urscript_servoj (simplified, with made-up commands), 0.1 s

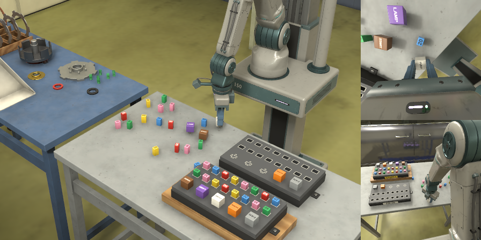R joints -7 24 -5 134 5 22 49, 418 18 31, 0 0 -100, -78 -63 0, 26. Torso joints 426. Camera 1736 888 1107, -64 -51 -57, -62 78 0
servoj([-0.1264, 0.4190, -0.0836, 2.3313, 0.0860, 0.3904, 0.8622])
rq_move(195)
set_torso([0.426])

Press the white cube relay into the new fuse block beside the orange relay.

servoj([-0.1311, 0.3965, -0.0886, 2.3310, 0.0825, 0.4125, 0.8655])
rq_move(218)
